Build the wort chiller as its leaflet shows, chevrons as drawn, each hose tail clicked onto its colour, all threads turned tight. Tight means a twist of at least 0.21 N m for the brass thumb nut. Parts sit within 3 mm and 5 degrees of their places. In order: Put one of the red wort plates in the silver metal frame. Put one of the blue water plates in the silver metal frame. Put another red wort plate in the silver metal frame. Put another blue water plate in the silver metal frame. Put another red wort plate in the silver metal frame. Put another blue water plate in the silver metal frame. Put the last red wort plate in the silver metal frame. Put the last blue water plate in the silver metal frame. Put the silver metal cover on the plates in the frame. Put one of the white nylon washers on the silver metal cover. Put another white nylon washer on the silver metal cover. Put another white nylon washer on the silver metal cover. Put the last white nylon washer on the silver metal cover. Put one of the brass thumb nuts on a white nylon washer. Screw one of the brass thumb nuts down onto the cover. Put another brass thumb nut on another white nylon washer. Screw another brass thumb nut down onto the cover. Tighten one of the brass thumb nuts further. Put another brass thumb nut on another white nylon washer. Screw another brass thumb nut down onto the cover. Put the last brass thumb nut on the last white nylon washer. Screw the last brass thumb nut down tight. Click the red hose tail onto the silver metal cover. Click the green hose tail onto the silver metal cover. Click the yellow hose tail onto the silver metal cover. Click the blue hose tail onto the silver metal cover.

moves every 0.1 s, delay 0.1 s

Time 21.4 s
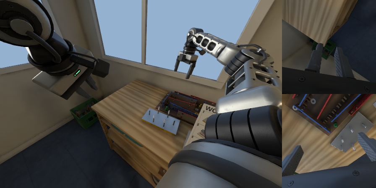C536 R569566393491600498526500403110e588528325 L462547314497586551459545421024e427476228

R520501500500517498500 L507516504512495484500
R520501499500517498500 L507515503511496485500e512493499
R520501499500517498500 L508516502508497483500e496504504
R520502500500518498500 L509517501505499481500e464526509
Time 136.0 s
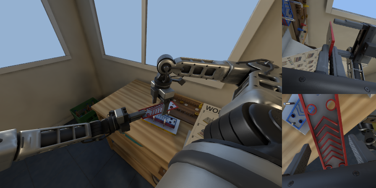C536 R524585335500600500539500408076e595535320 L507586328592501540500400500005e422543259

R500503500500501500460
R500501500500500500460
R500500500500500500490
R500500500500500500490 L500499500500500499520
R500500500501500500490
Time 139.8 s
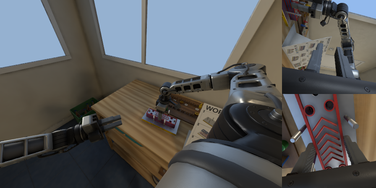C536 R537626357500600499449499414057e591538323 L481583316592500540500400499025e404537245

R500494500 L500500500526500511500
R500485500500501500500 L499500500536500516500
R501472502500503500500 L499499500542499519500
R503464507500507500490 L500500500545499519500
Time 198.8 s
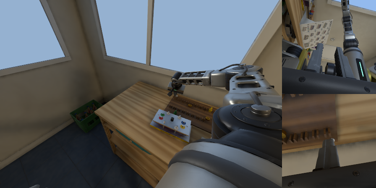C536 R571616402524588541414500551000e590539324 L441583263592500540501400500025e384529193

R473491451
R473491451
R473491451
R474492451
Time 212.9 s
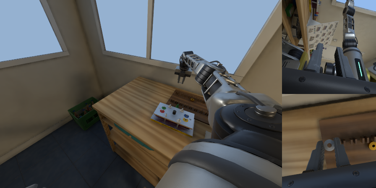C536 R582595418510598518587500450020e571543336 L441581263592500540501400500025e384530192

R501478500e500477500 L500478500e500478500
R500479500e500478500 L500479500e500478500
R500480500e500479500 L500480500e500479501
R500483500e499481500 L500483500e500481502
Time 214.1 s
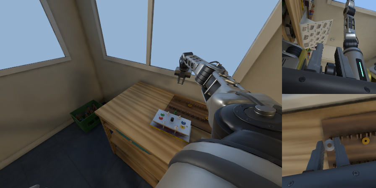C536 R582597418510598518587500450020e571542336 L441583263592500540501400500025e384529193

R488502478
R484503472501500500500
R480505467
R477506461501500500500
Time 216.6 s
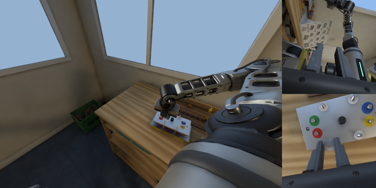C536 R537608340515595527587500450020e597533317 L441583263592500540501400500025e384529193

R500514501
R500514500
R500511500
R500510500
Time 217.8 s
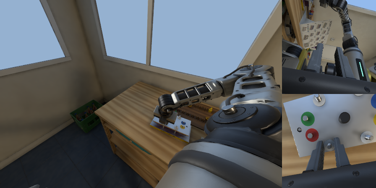C536 R537620341515595527586500450020e594538320 L441583263592500540501400500025e384529193

hold
hold
hold
R500498500
R500493500
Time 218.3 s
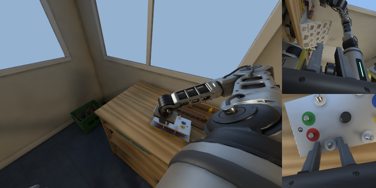C536 R537620341516595527586500450032e594538320 L441583263592500540501400500025e384529193

R505484501499500501512
R515475503498502501500
R529477506498504502500e519468475
R542489508496506503500e521466468
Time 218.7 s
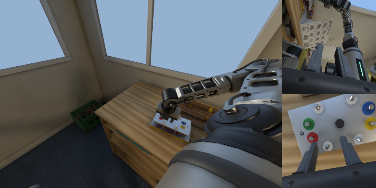C536 R542613341515596525585500448044e597533317 L441583263592500540501400500025e384529193

R550498510495507503500
R552500511495507503500
R552500510495507503500
R553500510496507503500
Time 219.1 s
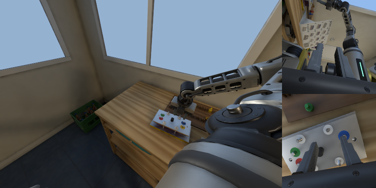C536 R563612346512598517580500440044e605519304 L441583263592500540501400500025e384529193

R553502511496507504500
R552504511496508504500e504496487
R551507511496507504500
R550511510496507504500
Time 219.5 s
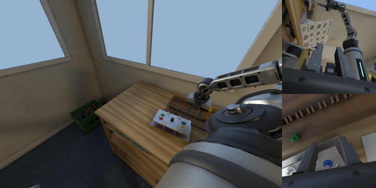C536 R585613350508599509572501431044e607513295 L441583263592500540501400500025e384529193

R550515510496507503500
R548518510496507503500
R545517510496506503500
R540514508497505503500
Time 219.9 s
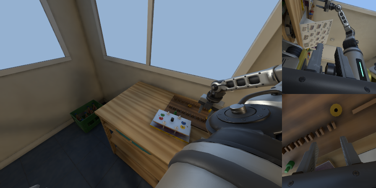C536 R606619354503600503565500424044e608517297 L441583263592500540501400500025e384529193

R530510507498504503500
R520507504
R510504503500501500500
R504501501
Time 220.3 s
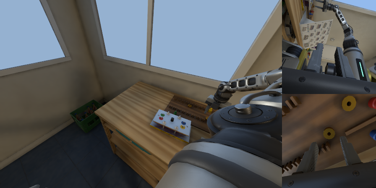C536 R618623356499600500561500421044e607523301 L441583263592500540501400500025e384529193

R501500500
hold
hold
hold
R501504500500497500494
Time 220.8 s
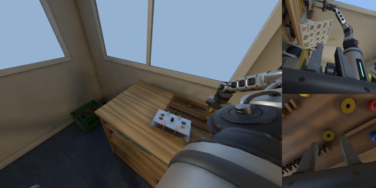C536 R618624357500600500561500421044e607524301 L441583263592500540501400500025e384529193

R501510501500495500500
R500517501500496500500
R500522501
R500521500
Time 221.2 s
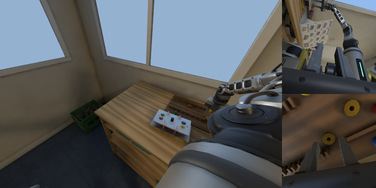C536 R619629357500600500565500424038e606526303 L441583263592500540501400500025e384529193

R500517500
R500510500
R500505500
hold
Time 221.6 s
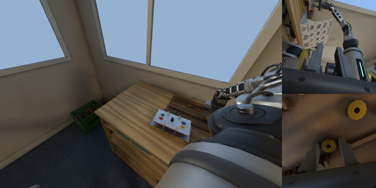C536 R619635357500600500565500424038e605530307 L441583263592500540501400500025e384529193

hold
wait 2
R500500500500500500462
hold
hold
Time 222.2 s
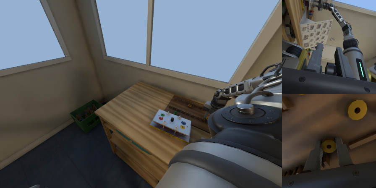C536 R619635357500600500565500424026e604530307 L441583263592500540501400500025e384529193

hold
R500499500
R500494500
R499487500
R497476500500498500500e508490484
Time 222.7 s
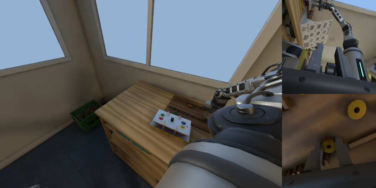C536 R619634357500600500565500424026e605529307 L441583263592500540501400500025e384529193

R491468500499495500500
R477471500500487500500
R463480500500479500500
R456487501500474500500
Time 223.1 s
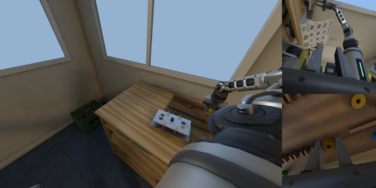C536 R612622357500600500575500434026e608524300 L441583263592500540501400500025e384529193

R454490501499473500500
R453491501499473501500
R453491501500473501500
R453491501500473500500
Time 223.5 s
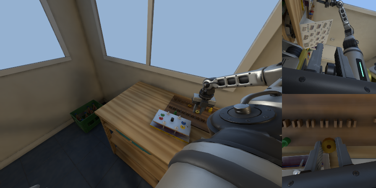C536 R592617357500600500595500468026e607522300 L441583263592500540501400500025e384529193

R453491501500473500500
R453491501500473501500
R453491501500474501500
R453490501500474500500
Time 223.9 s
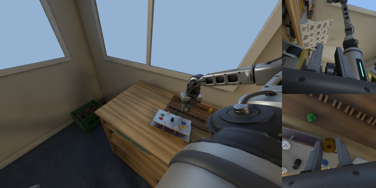C536 R572614358500600500600500508026e605523304 L441583263592500540501400500025e384529193

R454491501500474500500
R459492501500476500500
R466493501500480500500
R476495501500487501500
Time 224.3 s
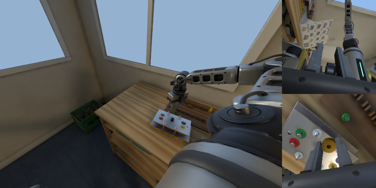C536 R553610358500600500590500544026e602528311 L441583263592500540501400500025e384529193

R486497500500492501500
R494499500500496500500
R498500500
hold
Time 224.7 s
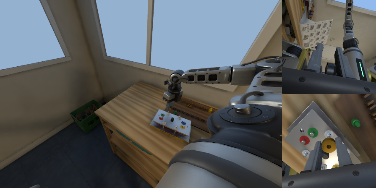C536 R548609359500600500585500553026e600531314 L441583263592500540501400500025e384529193

hold
R500502499
R500505499
R500510499
R501514499
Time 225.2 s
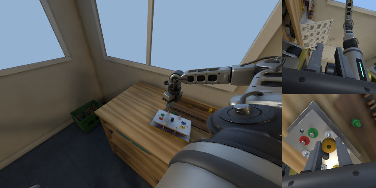C536 R548610358500600500585500553026e599531314 L441583263592500540501400500025e384529193

R501513500
R500511500
R500509500
R500508500
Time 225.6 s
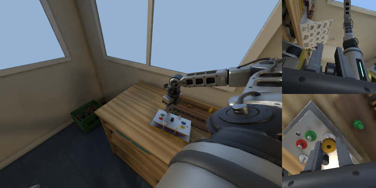C536 R548615358500600500585500553026e599532315 L441583263592500540501400500025e384529193

R500507500
R500507500
R500506500
R500504500
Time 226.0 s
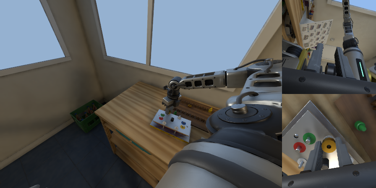C536 R548618358500600500585500553026e598533316 L441583263592500540501400500025e384529193

hold
hold
R500501500500523500500
R500501500500547500500
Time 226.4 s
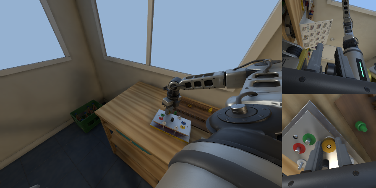C536 R548619358500600500587500550025e598533316 L441583263592500540501400500025e384529193

R500501500500557500500
R500501500500558500500
R501501500500558500500
R501501500500558500500
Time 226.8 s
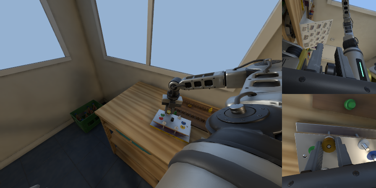C536 R548619358500600500595500470025e598533316 L441583263592500540501400500025e384529193

R501501500499558500500
R501501500499557500500
R501501500500557500500
R501501500500557500500
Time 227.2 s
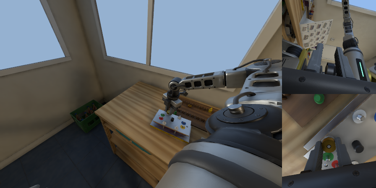C536 R548619358500600500541500409025e598533317 L441583263592500540501400500025e384529193

R501501500499557500500
R501501500499558500500e501503500
R501501499500558500500
R501501499500557500500
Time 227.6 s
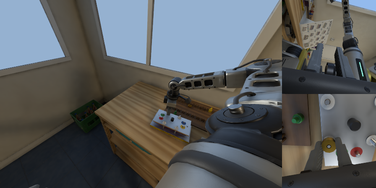C536 R548619358500600500458500409025e598532317 L441582263592500540501400500025e384529193

R501501499499557500500
R501501499499557500500
R501501499499557500500
R501501499499558500500
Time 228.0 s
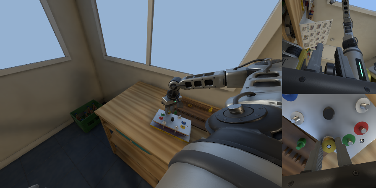C536 R548619358500600500404500470025e598532316 L441582263592500540501400500025e384529192

R501501499499558500500
R501501499499557500500
R500501499499557500500
R500501499500557500500
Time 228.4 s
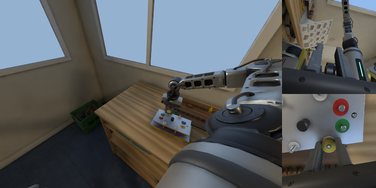C536 R548619358500600500415500552025e598532316 L441582263592500540501400500025e384529192

R500501499500557500500
R500501499499557500500
R500500499500558500500
R500500499500554500500
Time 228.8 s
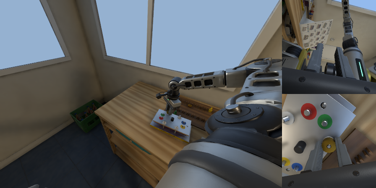C536 R548619358500600500482500598025e598532317 L441582263592500540501400500025e384529192

R500500499500534500500
hold
hold
R500500500500500500500
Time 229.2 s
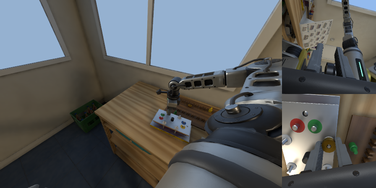C536 R548619358500600500523500597025e598532316 L441582263592500540501400500025e384529192

R500500500500500500510
hold
hold
R500500500
R500500500500496500500
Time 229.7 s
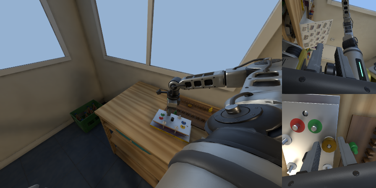C536 R548619358500600500523500597035e598532317 L441582263592500540501400500025e384529192

R500500500500475500500
R500500500500452501500
R500500500500441501500
R500500500500440500500
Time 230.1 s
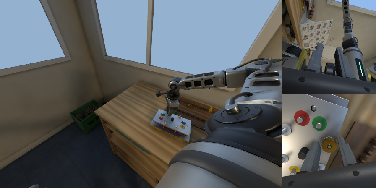C536 R548619358500600500487500599035e598532316 L441582263592500540501400500025e384529192

R500500500500439500500
R500500500500439500500
R500500501500439500500
R500500500500439500500
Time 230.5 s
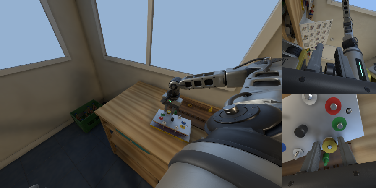C536 R548619358500600499415500552035e598532317 L441582263592500540501400500025e384529192

R500500500500439500500
R500500500500439500500
R500500500500439500500
R500500500500439501500
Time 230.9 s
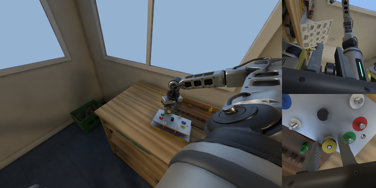C536 R548619358500600500406500465035e597532317 L441582263592500540501400500025e384529192

R500500500500439501500
R500500500500440500500
R500500500500440500500
R500500500500439500500
